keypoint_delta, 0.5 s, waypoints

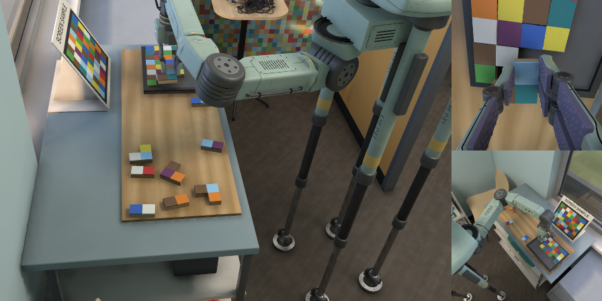R -95 805 1260, 0 100 0, 96 0 27, 27. Base. Camera 879, 6 66 75, 100 -9 0

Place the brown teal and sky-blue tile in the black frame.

R503508508507500506491500493
